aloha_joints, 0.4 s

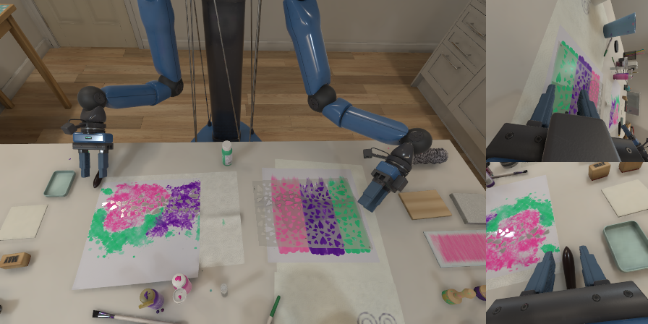R joints 37 -6 125 26 -77 149, 485 -400 38, 76 -3 -65, -4 -100 0, 42. L joints 39 28 78 56 -94 -11, 615 410 49, 59 -59 -56, 2 -68 73, 40. Torso joints 511. Camera 918 9 687, -58 6 -81, 5 100 4
[0.677, 0.488, 1.361, 0.973, -1.636, -0.195, 0.42, 0.645, -0.104, 2.186, 0.458, -1.339, 2.609, 0.44, 0.511]

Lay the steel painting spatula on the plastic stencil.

[0.677, 0.488, 1.361, 0.972, -1.635, -0.195, 0.42, 0.641, -0.119, 2.132, 0.466, -1.273, 2.579, 0.36, 0.511]
